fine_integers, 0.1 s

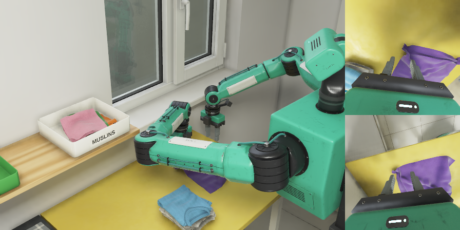R 666 -172 853, -5 0 -100, -100 -1 5, 44. L 638 56 870, -5 3 -100, 20 -98 -4, 44. Base. Camera -458 1077 1907, 65 -58 -49, -67 -75 0
66590,-17248,85273,22018,-21891,-561,4441,63753,5601,87050,-30894,-3200,754,4431,0,0,0

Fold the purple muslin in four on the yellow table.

65979,-17341,85662,22122,-21992,-437,4441,63215,5627,87350,-31087,-903,577,4431,5,0,2
